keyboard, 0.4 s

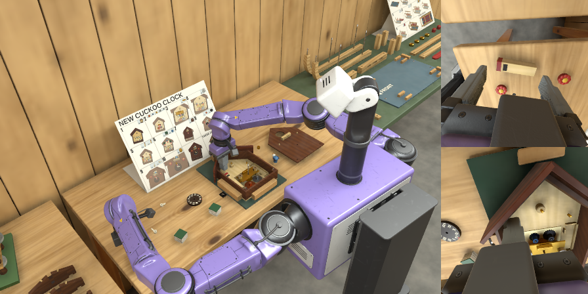R -42 1124 1223, 0 100 0, 75 0 66, 0. L -336 1127 828, 0 100 0, -46 0 89, 94. Base. Camera 2031, -3 64 77, 100 5 0

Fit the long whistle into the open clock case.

R> d2 f9 s3
